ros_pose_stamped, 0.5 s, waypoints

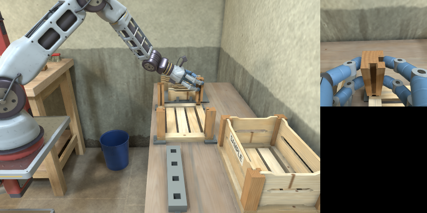R 972 375 126, 88 1 -47, 1 -100 -1, 27, tips 18 -22 146, 18 21 146, -18 21 146, -18 -22 146. Base. Camera 798 -627 522, -1 89 -46, 100 0 -1
pose: {position: {x: 0.9723, y: 0.3750, z: 0.1265}, orientation: {x: -0.858, y: 0.000, z: -0.513, w: 0.005}}
gripper: {position: 0.0269}
thumb: {thumb_x: 0.0182, thumb_y: -0.0220, thumb_z: 0.1460}
index: {index_x: 0.0184, index_y: 0.0209, index_z: 0.1460}
middle: {middle_x: -0.0184, middle_y: 0.0207, middle_z: 0.1464}
ring: {ring_x: -0.0184, ring_y: -0.0220, ring_z: 0.1460}
base: {forward: 0.0000, left: 0.0000, turn_left: 0.000}

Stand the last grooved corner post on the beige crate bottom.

pose: {position: {x: 0.9727, y: 0.3744, z: 0.1137}, orientation: {x: -0.856, y: -0.003, z: -0.517, w: 0.009}}
gripper: {position: 0.0116}
thumb: {thumb_x: 0.0182, thumb_y: -0.0118, thumb_z: 0.1428}
index: {index_x: 0.0184, index_y: 0.0075, index_z: 0.1417}
middle: {middle_x: -0.0184, middle_y: 0.0043, middle_z: 0.1411}
ring: {ring_x: -0.0184, ring_y: -0.0059, ring_z: 0.1409}
